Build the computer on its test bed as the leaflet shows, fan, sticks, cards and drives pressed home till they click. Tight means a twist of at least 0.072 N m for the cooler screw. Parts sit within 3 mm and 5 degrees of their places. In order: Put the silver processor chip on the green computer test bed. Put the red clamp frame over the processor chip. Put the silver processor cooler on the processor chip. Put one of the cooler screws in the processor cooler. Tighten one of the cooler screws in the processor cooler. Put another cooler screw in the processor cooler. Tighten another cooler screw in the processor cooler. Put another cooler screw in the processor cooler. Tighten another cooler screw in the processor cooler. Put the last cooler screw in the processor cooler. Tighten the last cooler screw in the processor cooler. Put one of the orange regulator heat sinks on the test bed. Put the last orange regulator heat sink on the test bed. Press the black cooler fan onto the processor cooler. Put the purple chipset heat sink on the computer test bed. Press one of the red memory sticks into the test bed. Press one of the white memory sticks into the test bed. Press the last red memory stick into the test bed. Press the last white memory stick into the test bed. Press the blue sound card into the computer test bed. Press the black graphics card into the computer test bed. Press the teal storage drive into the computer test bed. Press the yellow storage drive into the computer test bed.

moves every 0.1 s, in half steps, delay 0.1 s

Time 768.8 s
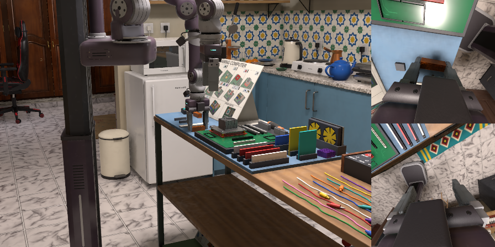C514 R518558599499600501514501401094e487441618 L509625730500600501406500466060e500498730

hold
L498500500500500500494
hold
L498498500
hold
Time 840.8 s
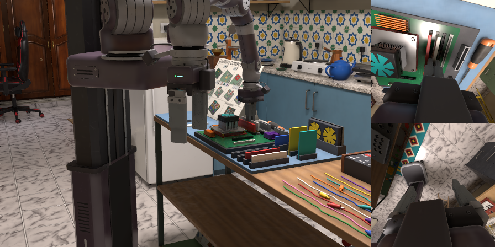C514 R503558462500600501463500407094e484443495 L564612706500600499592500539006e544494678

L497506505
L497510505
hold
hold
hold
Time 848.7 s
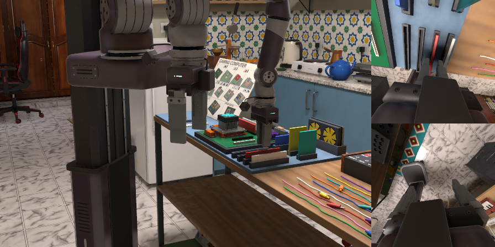C514 R503558462500600501463501407094e484443495 L563613623499600500540500408021e570485624

L498532500
L498518498
hold
L498498500
L498498502500500500479
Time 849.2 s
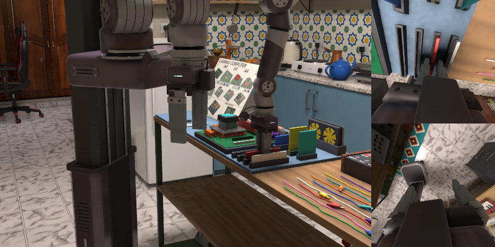C514 R503558462500600501463501407094e484443495 L563619623500600500539500408021e570492625

hold
hold
hold
hold
hold
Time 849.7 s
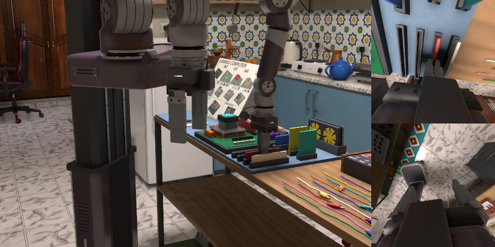C514 R503558462500600501463501407094e484443495 L563619623500600500539500408006e570492625

L498488498
L498476498
L498468498
L498462502500498500500
L498450519500490500500
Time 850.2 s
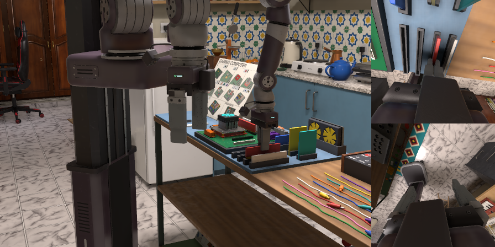C514 R503558462500600501463501407094e484443495 L563614623500600500539500408006e570488625

L498440541500480500500
L500446571500464500500
L501460598500450500500
L502472610500442500500
L503480614502440502500
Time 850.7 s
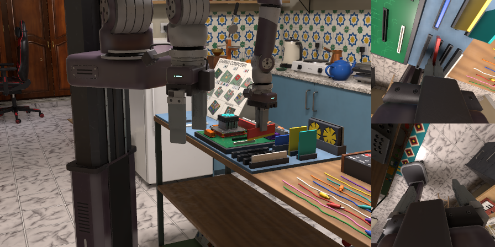C514 R503558462500600501463501407094e484443495 L564602640501600499565499424006e564475638

L505484615502440502500
L505484613500440500500e458494566
Re502498498 L502482612500440500500e459498559
L500482612502440500500
L503482616502440500500
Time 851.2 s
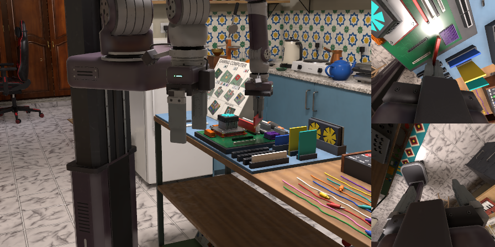C514 R503558462500600501463501407094e484443495 L566597670500600499595500470006e553472657

L503486614500440500500
L503488614502440500500
L502496612502440502500
L502522600502446502500
L502550581502456500500
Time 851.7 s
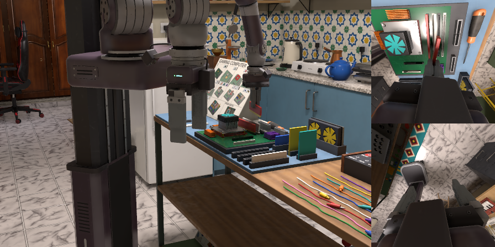C514 R503558462500600501463501407094e484442494 L567596699500600499597500524006e546476670

L502564551502474500500
L500562522
L499536504
L499510496502498498500
L499498496
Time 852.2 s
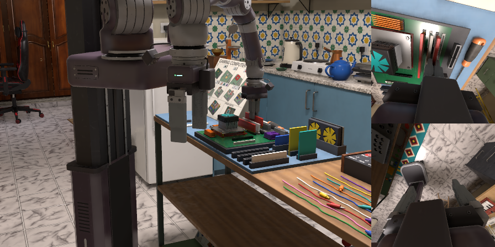C514 R503558462500600501463500407094e484442494 L568609708500600500592501539006e545493677

hold
L500500500
L505504503
L509508504
L507510503
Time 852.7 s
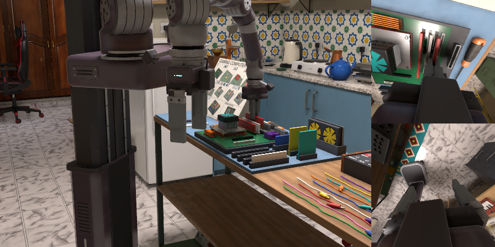C514 R503558462500600501463500407094e484442495 L569610709500600500592500540006e545494677

L502510500
L493506495
L486502493
L489500496
L495502497
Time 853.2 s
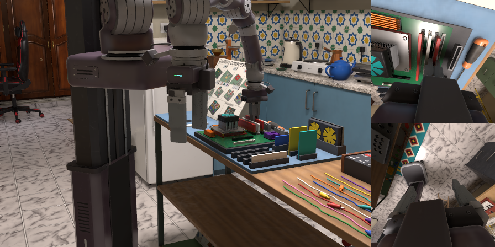C514 R503558462500600501463500407094e484442495 L568612708500600500592500540006e545496677

L498506498
L498508498
hold
hold
hold
L500510500
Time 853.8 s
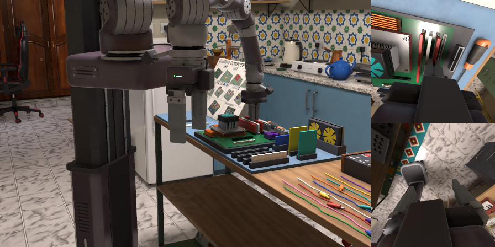C514 R503558462500600501463501407094e484442494 L568613708500600500592500540006e545497677

L500518500
L500522500
L500526500
hold
hold
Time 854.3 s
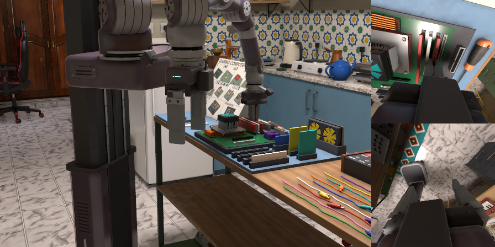C514 R502558461500600501463501407094e484442494 L568614708500600500592500540006e545499677

L500518500
L500514500
L500508500
L500504500
hold
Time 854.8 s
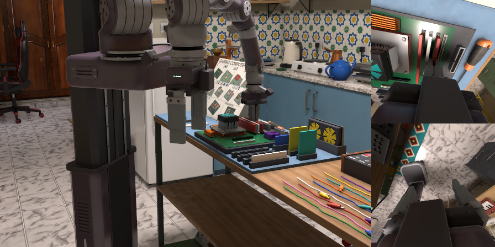C514 R503558462500600501463501407094e484443494 L568614708500600500592500540006e545499677

hold
hold
L500498500
L500496500
L500494500
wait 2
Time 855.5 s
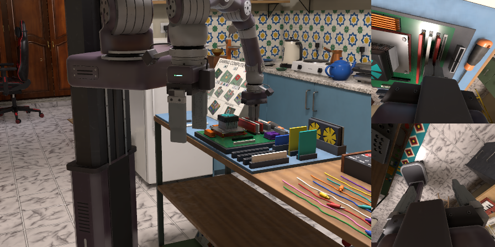C514 R503558462500600501463500407094e484442495 L568614708500600500592500540006e545498677

L502496500496500509500
L504498501492500520500
L502498502493500518500
L502498502498500511500
hold
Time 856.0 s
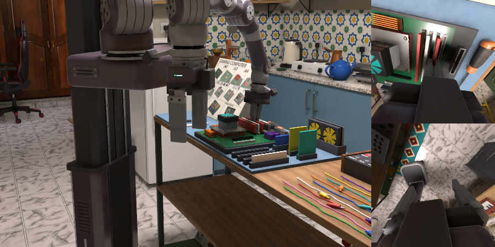C514 R503558462500600501463500407094e484442495 L568614708489599495591513539006e548503677

L500498500502500500510
L500498500502500500507
L498498498
L500492498
L500486500
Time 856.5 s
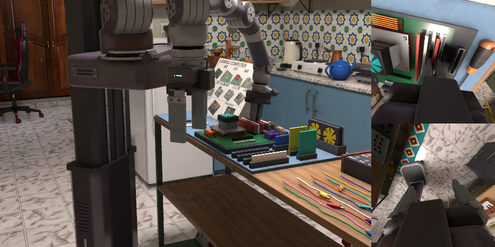C514 R503558462500600501463500407094e484442495 L569614709487599495591514539013e548504676

L500476500
L502470500
L502478498
L500490498
hold
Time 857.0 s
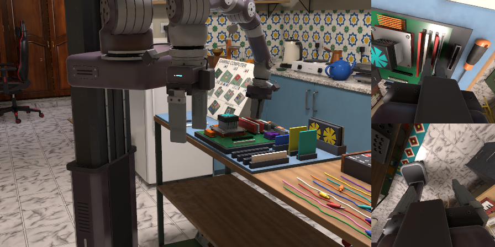C514 R503558462500600501463500407094e484442495 L569609709487599495591514539013e549499676

hold
L503474485505508485500
L505452462509518472508
L500456429506532478500
L496476401503546493500
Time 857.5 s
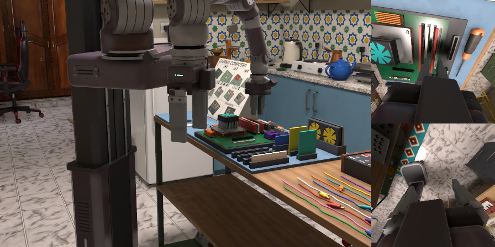C514 R503558462500600500463500407094e484442494 L570603704499600500595501531021e547489675

L498492388500552500500
L499502386498554500500
L499508386498554500500
L499508384498554500500
L497506384498552500500
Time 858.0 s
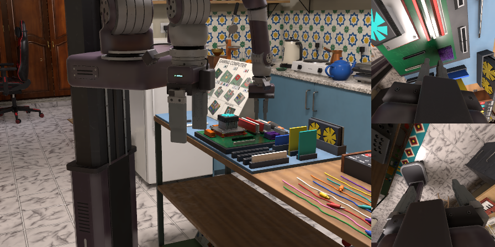C514 R503558462500600501463500407094e484442495 L570603674500600500599500483021e553478662

L497506382500554500500
Re500498500 L497506384500554500500e525498423
Re500498500 L497506384498552500500e520502416
L497506384498552500500e528502417
Re501500496 L495506385500554500500e540502414
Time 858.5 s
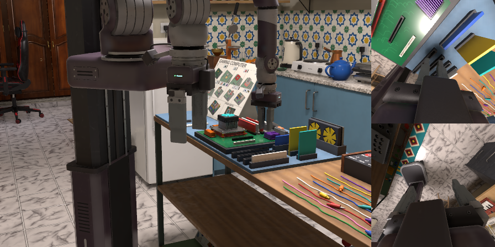C514 R503558462500600500463500407094e484442495 L569604644500600500579500439021e560477643

L495508387500552500500
L494508389498552500500
L497506405498546500500
L495504425498534500500
L496502460498518498500
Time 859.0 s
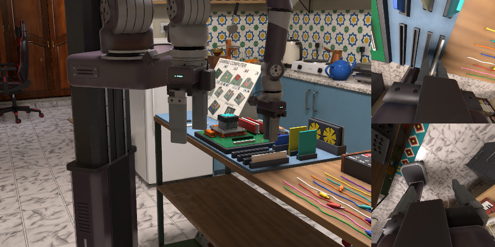C514 R503558462500600501463500407094e485442494 L568606616499600501544501410021e566478618

L500500488
hold
hold
hold
L498498500
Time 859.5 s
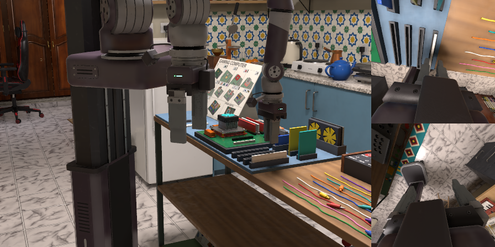C514 R503558462500600501463501407094e485442494 L568606613500600500540500408021e567478614

L496508501
L495528503500502500500
L493540506
L495542505
L497538505
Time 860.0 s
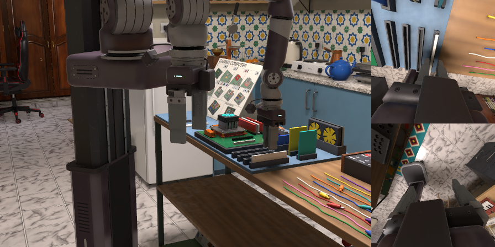C514 R503558462500600501463501407094e485442494 L567612614500600500539500408021e568484614

L498534502
L498524500
L498510500
hold
hold
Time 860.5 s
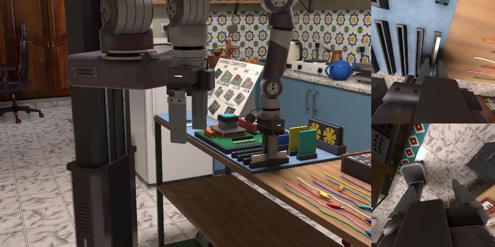C514 R503558462500600501463501407094e485442494 L567619614500600500539500408021e569492615

L498498500500500500479
hold
hold
hold
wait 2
L498488500
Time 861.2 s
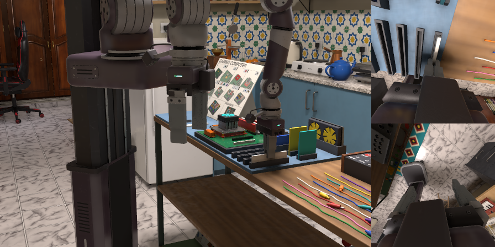C514 R503558462500600501463501407094e485442494 L567619614500600500539500408006e569491615

L498476500
L498468500
L498462502500498500500
L498450519500492500500
L500442539500484500500
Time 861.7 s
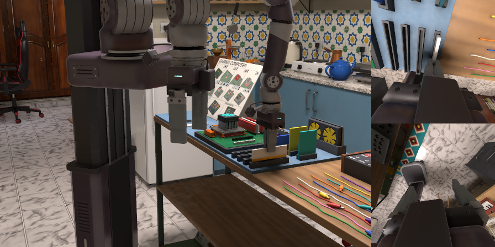C514 R503558462500600501463501407094e485442494 L567613614500600500540500408006e568485615

L500448569500468500500
L501462596500456502500
Re500502500 L504476609500450502500e485478595
L504482611502448500500
L502486612502448500500
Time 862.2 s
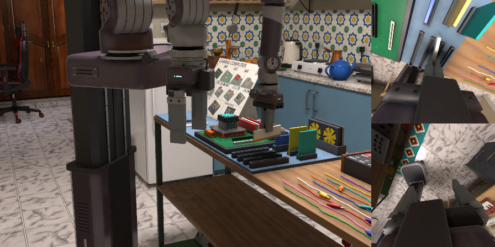C514 R503558462500600501463501407094e485442494 L568601633500600499566500425006e564474633

L503486614500446500500
L500486612500446500500
L500486612502446500500
L501486614502448500500
L501486616502448500500
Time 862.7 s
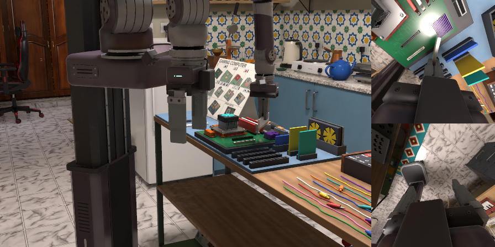C514 R503558462500600501463501407094e485442494 L569598663500600499593500464006e556472654

L503486614502448500500
L502486612502446500500
L502488612500446500500
L501498608500450500500
L501526598502454502500
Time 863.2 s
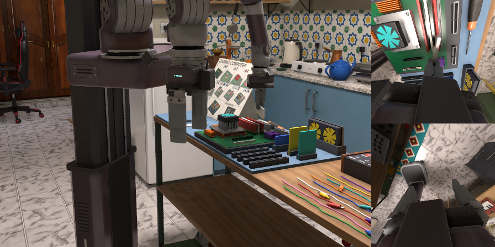C514 R503558462500600501463501407094e485442494 L571595693500600499599500512006e548476668

L502554579502462502500
L501564547502478500500
L500558518504490497500
L500534502
L499512496502500500500
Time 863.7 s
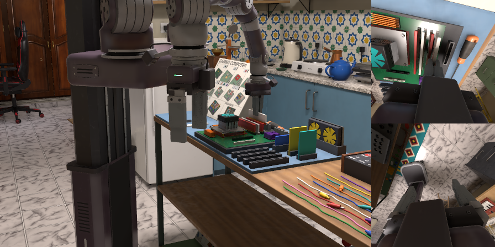C514 R503558462500600501462500407094e485442494 L572607710500600499592501539006e546494676

hold
hold
L505502503
L509508504
L507510503
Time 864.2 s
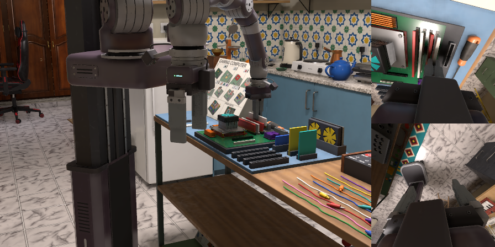C514 R503558462500600501463500407094e485442494 L572609710500600500592500539006e547496676

L502510500
L493506495
L486502493
L489500496
L495500497
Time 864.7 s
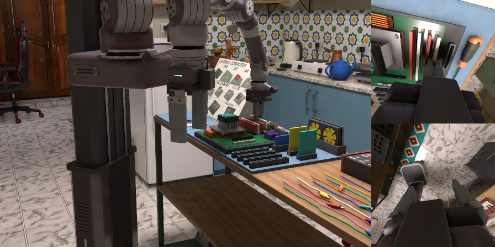C514 R503558462500600501463500407094e485442494 L572612710500600500592500539006e547498676

L498504498
L498508500
hold
hold
hold
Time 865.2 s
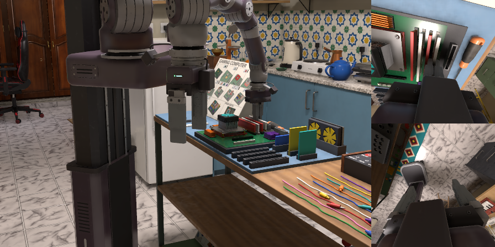C514 R503558462500600501463501407094e485442494 L572613710500600500592500539006e547499677

L498510500
L498518500
L498524500
L498528500
L498526500
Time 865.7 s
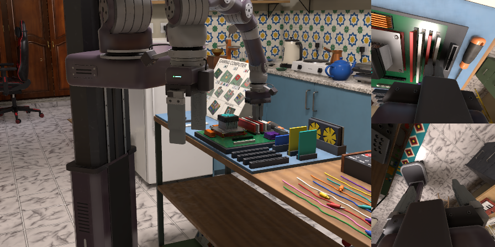C514 R502558461500600501463501407094e485442494 L572614710500600500592500539006e547501677

hold
L498518500
L498514500
L498508500
L498504500
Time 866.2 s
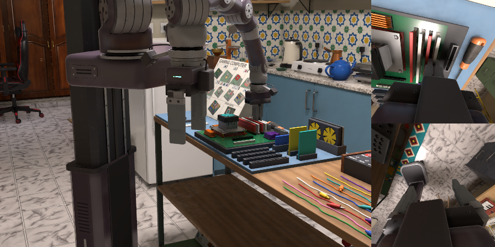C514 R503558461500600501463501407094e485442494 L572614710500600500592500539006e547501677

hold
L498502500
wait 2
L498498500
L498496500
L498494500
hold
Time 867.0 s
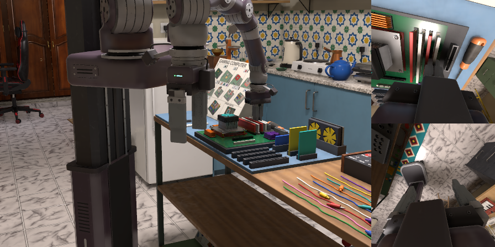C514 R503558462500600501463500407094e485442494 L572614710500600500592500539006e547500677

hold
L500496502496500509500
L502498502491500518500
L502498502491500518500
L502498502496500511500
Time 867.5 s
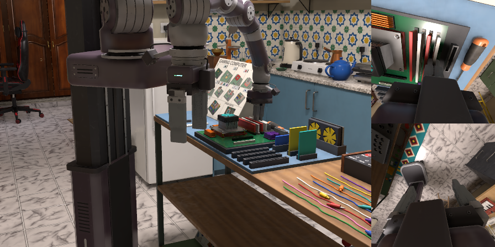C514 R503558462500600501463500407094e485442494 L572614710492600496592509539006e549504676

hold
L500498500500500500510
L498498500500500500507
hold
hold
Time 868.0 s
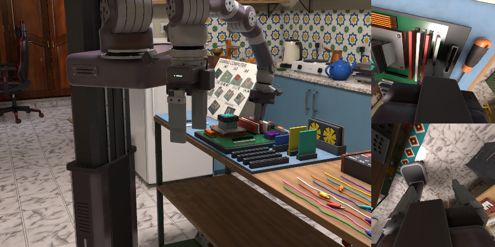C514 R503558462500600501463501407094e485442494 L572614710486599494591515539006e550508676

hold
hold
hold
L500492498
L502484498
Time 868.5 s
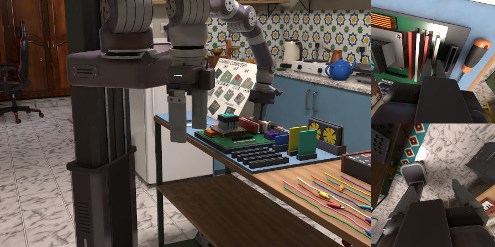C514 R503558462500600501463500407094e485442494 L572614710487599494591515539013e550507676

L502474500
L504470501502500498500
L518478507507500484500
L529492511511500473500
L522506510508500480500
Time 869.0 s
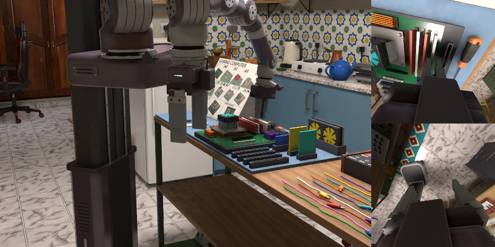C514 R503558462500600501463500407094e485442494 L575609711491600496592509539013e550501676

L511514506
L504518501
L498518498
L491508496
L486500493
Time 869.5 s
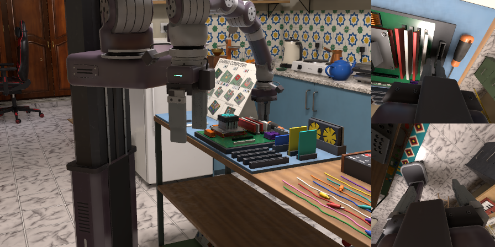C514 R503558462500600501463500407094e485442494 L578613713500600500592500539013e549504676

L489498494
L491498496
L498494498
L502488500
L504478501
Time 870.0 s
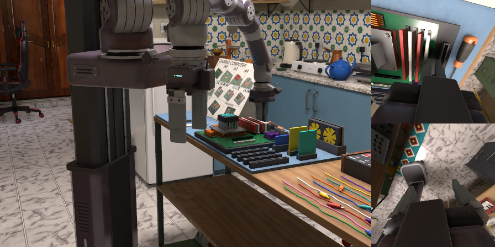C514 R503558462500600501463500407094e485442494 L576613712500600500592500539013e548502676

L504472501
L504478501
hold
L498498498
hold
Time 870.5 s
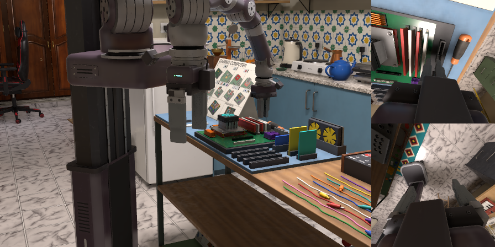C514 R503558462500600501463500407094e485442494 L578609712500600500592500539013e549499676

hold
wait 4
L520494480500518500500
L543492459500538500510
L555490440500552500500
L559490429500562500500
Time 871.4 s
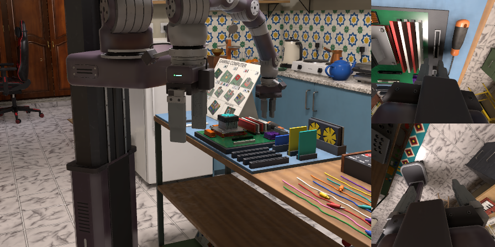C514 R503558462500600501463500407094e485442494 L583608707500600500598500522023e552498673

L553490420500566500500
L545488418500568498500
L532488416500568500500
L523488414500568500500
L510490410498568500500
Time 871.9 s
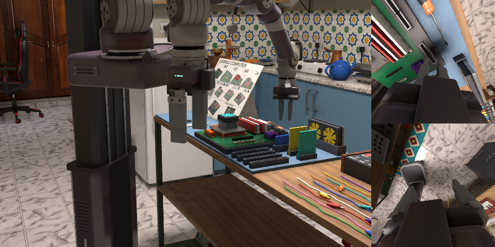C514 R503558462500600501463500407094e485442494 L596606685500600501592501460023e562492662

L500490408498566500500
L489490406498566500500
L481490406498564500500
L478490421500554500500
L479492439500540500500
